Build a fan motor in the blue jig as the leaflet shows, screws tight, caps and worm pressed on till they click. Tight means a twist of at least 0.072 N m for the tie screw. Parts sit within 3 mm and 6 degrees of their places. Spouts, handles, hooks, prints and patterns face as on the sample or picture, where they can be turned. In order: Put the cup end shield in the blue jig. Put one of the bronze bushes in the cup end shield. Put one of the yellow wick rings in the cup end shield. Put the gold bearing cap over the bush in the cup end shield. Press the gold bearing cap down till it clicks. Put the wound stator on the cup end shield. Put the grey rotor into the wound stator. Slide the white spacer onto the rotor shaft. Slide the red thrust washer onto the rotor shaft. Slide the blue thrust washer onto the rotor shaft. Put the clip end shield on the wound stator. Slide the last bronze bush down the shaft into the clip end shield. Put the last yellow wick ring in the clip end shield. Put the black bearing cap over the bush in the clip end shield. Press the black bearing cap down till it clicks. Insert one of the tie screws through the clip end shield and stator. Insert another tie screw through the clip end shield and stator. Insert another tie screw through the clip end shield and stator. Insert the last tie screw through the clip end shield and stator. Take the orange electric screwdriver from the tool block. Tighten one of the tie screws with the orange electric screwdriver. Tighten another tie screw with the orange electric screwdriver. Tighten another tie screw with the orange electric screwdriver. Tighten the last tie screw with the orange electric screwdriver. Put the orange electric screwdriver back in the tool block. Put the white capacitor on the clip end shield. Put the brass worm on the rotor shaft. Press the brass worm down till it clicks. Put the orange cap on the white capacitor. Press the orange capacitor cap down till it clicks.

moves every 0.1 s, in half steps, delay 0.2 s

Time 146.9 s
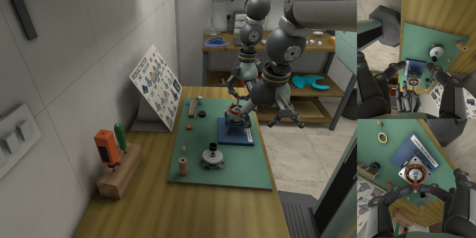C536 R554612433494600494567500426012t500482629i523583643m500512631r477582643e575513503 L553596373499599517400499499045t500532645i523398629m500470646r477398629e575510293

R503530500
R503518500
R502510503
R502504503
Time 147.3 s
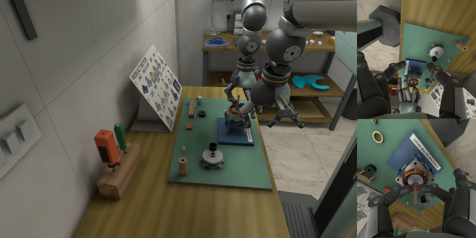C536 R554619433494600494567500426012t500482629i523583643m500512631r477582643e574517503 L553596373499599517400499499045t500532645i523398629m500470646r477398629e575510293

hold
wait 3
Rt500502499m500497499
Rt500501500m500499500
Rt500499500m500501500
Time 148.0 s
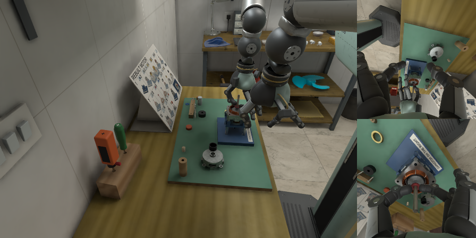C536 R554619433494600494567500426012t500482629i523583643m500512631r477582643e574518503 L553596373499599517400499499045t500532645i523398629m500470646r477398629e575510293

hold
Rt500498500m500502500
Rt500496500i500507496m500505500r500507496
Rt500495500i500512492m500507500r500512493
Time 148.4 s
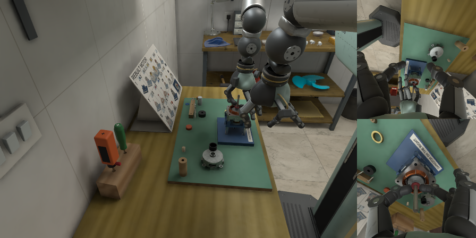C536 R554619433494600494567500426014t500482629i523583643m500513631r477582643e574518503 L553596373499599517400499499045t500532645i523398629m500470646r477398629e575510293

Rt500497500i500515490r500516490
Ri500513491r500513491
Ri500509493r500509493
Ri500505496
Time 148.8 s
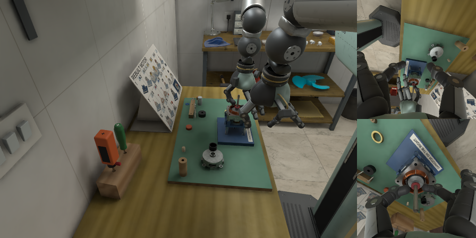C536 R554619433494600494567500426024t500478629i523597634m500520631r477597634e574518503 L553596373499599517400499499045t500532645i523398629m500470646r477398629e575510293

Rr500503497
R503494500
R503484500i500501499
R503466500r500501499
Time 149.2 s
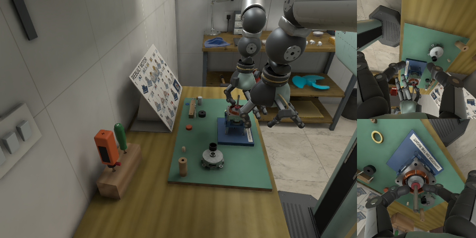C536 R554619433494600494567500426025t500478629i523602630m500520631r477601630e574518503 L553596373499599517400499499045t500532645i523398629m500470646r477398629e575510293

R504444502e510462503
R501430502e512454504
R503432500e512458504
R503448500
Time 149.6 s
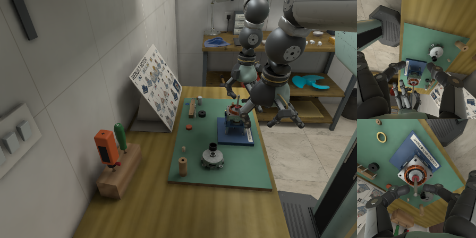C536 R554608433494600494567500426025t500478629i523603629m500520631r477602629e576510504 L553596373499599517400499499045t500532645i523398629m500470646r477398629e575510293

R501464502
R502480503
R502492503
hold
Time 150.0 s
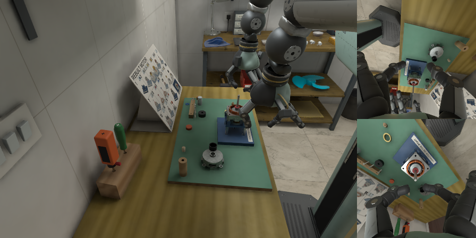C536 R554600433494600494567500426025t500478629i523603629m500520631r477602629e578505505 L553596373499599517400499499045t500532645i523398629m500470646r477398629e575510293

hold
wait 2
R497490510500496500500t500498500m500502500
R488484521502488499500
R470496544502474499500
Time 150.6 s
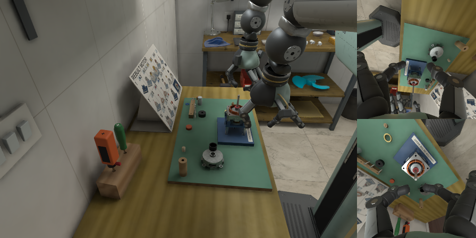C536 R553599433494600494568500427025t500477629i523603629m500520631r477602629e578505505 L553596373499599517400499499045t500532645i523398629m500470646r477398629e575510293

R453514562503460498500
R447526571503448498500
R447534571505440497500
R451536566506436498500e499502498
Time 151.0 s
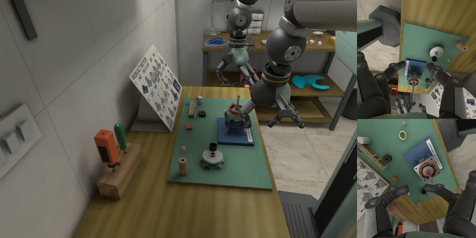C536 R544601445497600495586499449028t500476629i523603629m500522631r477602629e580505510 L553596373499599517400499499045t500532645i523398629m500470646r477398629e575510293

R455534558506434501500
R460532555506434501500
R465534554506434501500
R464536553507434503500
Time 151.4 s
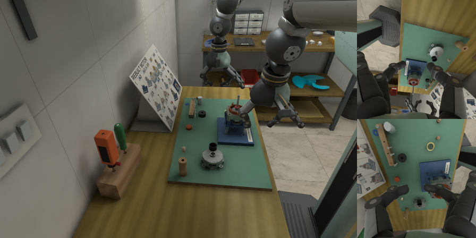C536 R533609458501600498600499496028t500476629i523603629m500522631r477602629e580506509 L553596373499599517400499499045t500532645i523398629m500470646r477398629e575510293

R464536550507436503500
R464536550505436504500e491520494
R464538550505434504500e492538506
R465540551506436505500e493540507
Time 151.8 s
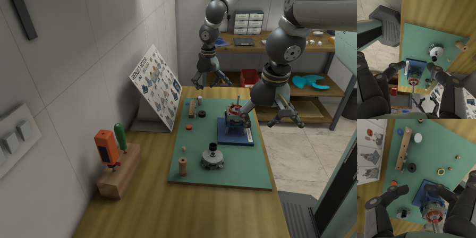C536 R525618470499600502590500544028t500476629i523603629m500522631r477602629e578509508 L553596373499599517400499499045t500532645i523398629m500470646r477398629e575510293

R464542553505436507500e495546511
R462546556503434505500e498558518
R462552556503436505500e498556514
R460558555502442506500e496552505
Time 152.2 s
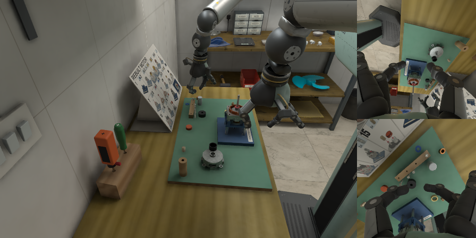C536 R516627481494600504558500581028t500476629i523603629m500522631r477602629e577519511 L553596373499599517400499499045t500532645i523398629m500470646r477398629e575510293

R464558550502450506500e496554501
R474550540501464504500e496554501
R484540526501478504500e497540495
R495530513501488502500e495530489
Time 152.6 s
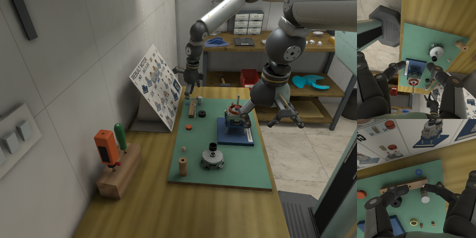C536 R507640492490599501525501597028t500476629i523603629m500522631r477602629e577530511 L553596373499599516400499499045t500532645i523398629m500470646r477398629e575510293

R500518503501494502500
R503510500
hold
hold
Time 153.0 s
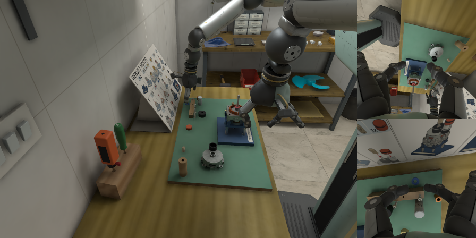C536 R506645493489599501519501598028t500476629i523603629m500522631r477602629e577534511 L553596373499599516400499499045t500532645i523398629m500470646r477398629e575509293

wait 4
R502496499
hold
hold
hold
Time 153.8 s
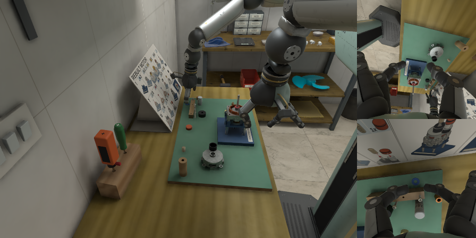C536 R506645493489599502519501598028t500476629i523603629m500522631r477602629e576534511 L553596373499599516400499499045t500532645i523398629m500470646r477398629e575509293

R502506499
R500514497
R503520498
R503522500
R503518500
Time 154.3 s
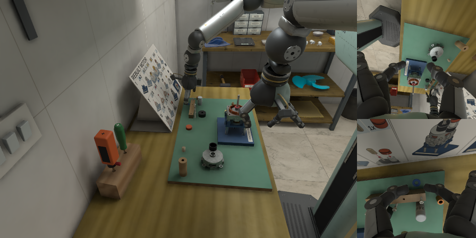C536 R506648493489599501519501598028t500476629i523603629m500522631r477602629e576536509 L553596373499599516400499499045t500532645i523398629m500470646r477398629e575509293

R503510500
R504504502
hold
hold
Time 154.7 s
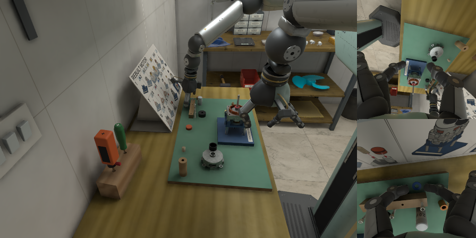C536 R506651493489599502519501598028t500476629i523603629m500522631r477602629e576538508 L553596373499599516400499499045t500532645i523398629m500470646r477398629e575509293

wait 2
Rt500505500m500496500
Rt500506500m500494500
Rt500506500
Rm500494500
Rt500503500m500494500
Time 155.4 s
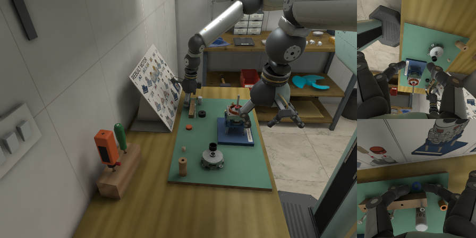C536 R506651493489599502519501598021t500480629i523603629m500518631r477602629e576538509 L553596373499599516400499499045t500532645i523398629m500470646r477398629e575509293

Rm500494500
Rt500503499m500494499
Rt500500499m500498499
Rt500502498i500496503m500495497r500497503
